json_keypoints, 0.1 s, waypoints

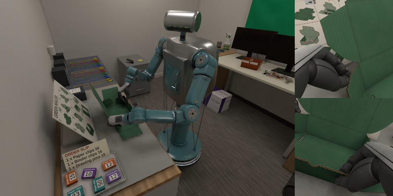R 490 -51 861, -4 40 -92, 99 -9 -8, 0, tips 14 39 124, 19 50 124, 4 54 124. L 630 160 866, 9 -61 -79, -97 12 -21, 0, tips 14 -43 124, 21 -53 125, 4 -50 125. Base. Camera 719 895 1493, -33 -78 -54, -92 40 -1
{"right": {"points": [494.7, -98.7, 970.8, 480.1, -49.6, 861.8, 499.9, -51.5, 860.1], "thumb": [13.8, 39.3, 124.0], "index": [18.9, 50.3, 124.1], "middle": [4.3, 54.0, 124.2]}, "left": {"points": [619.1, 232.4, 960.5, 620.7, 161.0, 863.6, 640.1, 158.5, 867.8], "thumb": [14.4, -43.3, 124.0], "index": [21.1, -52.8, 125.4], "middle": [3.8, -49.5, 125.0]}, "base": [0.0, 0.0, 0.000]}

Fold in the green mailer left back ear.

{"right": {"points": [494.9, -99.7, 964.5, 479.5, -51.4, 855.2, 499.3, -53.3, 853.4], "thumb": [18.2, 67.1, 111.1], "index": [19.8, 35.0, 116.4], "middle": [4.6, 46.4, 120.9]}, "left": {"points": [580.2, 187.6, 976.2, 595.5, 127.2, 873.3, 614.9, 127.1, 878.1], "thumb": [14.8, -44.2, 123.2], "index": [21.0, -50.9, 124.3], "middle": [4.4, -49.6, 125.0]}, "base": [0.1, 0.0, 0.000]}
